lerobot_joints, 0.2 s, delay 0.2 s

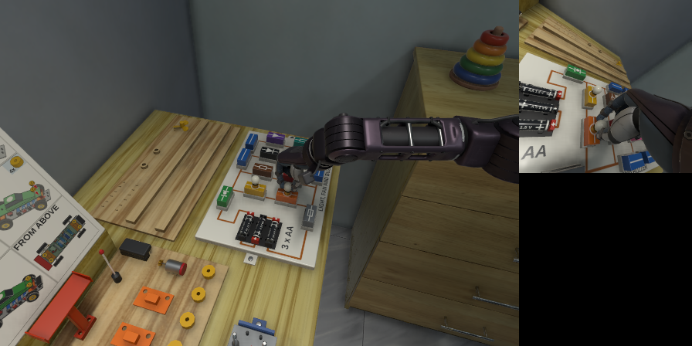R joints 68 70 -66 57 53 -65 55, 499 -617 70, 1 0 -100, 46 -89 0, 3, tips 7 28 105, 20 49 106, 5 38 59, -9 35 53, -18 34 47. Torso joints 567. Base. Camera 679 -171 568, -18 -69 -70, -97 23 2
{"j1.pos": 68.2, "j2.pos": 69.8, "j3.pos": -66.3, "j4.pos": 56.8, "j5.pos": 52.5, "j6.pos": -64.7, "j7.pos": 55.3, "grip.pos": 4, "thumb_x.pos": 7.5, "thumb_y.pos": 27.8, "thumb_z.pos": 105.4, "index_x.pos": 20.2, "index_y.pos": 49.4, "index_z.pos": 106.3, "middle_x.pos": 5.1, "middle_y.pos": 37.5, "middle_z.pos": 59.1, "ring_x.pos": -8.6, "ring_y.pos": 34.7, "ring_z.pos": 52.5, "little_x.pos": -18.3, "little_y.pos": 33.7, "little_z.pos": 46.8, "t1.pos": 567.5, "forward.pos": 0.0, "left.pos": 0.0, "turn_left.pos": 0.0}

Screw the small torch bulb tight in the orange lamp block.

{"j1.pos": 68.2, "j2.pos": 69.8, "j3.pos": -66.3, "j4.pos": 56.9, "j5.pos": 52.5, "j6.pos": -64.8, "j7.pos": 55.4, "grip.pos": 0, "thumb_x.pos": 17.5, "thumb_y.pos": 40.6, "thumb_z.pos": 100.4, "index_x.pos": 15.7, "index_y.pos": 37.9, "index_z.pos": 101.3, "middle_x.pos": 5.1, "middle_y.pos": 37.4, "middle_z.pos": 58.6, "ring_x.pos": -8.7, "ring_y.pos": 34.7, "ring_z.pos": 52.3, "little_x.pos": -18.0, "little_y.pos": 33.7, "little_z.pos": 46.8, "t1.pos": 567.5, "forward.pos": 0.2, "left.pos": -0.2, "turn_left.pos": 0.0}
